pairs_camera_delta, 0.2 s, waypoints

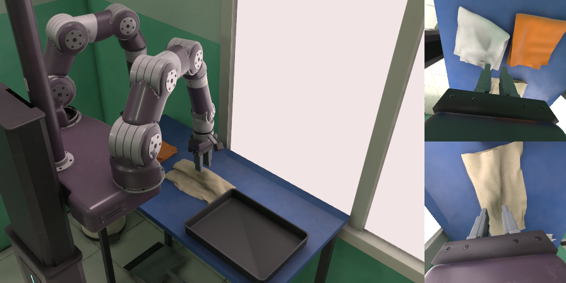R -33 84 1558, -1 81 58, -68 42 -60, 31. L -237 34 1608, -1 82 58, 68 -42 60, 22. Base. Camera 1041, 1 -82 -58

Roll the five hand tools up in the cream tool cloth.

R: position x=-6 y=+34 z=-41 rotation rx=-1.1 ry=-0.1 rz=+0.2 grip=-8 | L: position x=+49 y=+30 z=-22 rotation rx=+0.3 ry=+0.1 rz=-0.2 | base forward=+0 left=+0 turn_left=+0.0
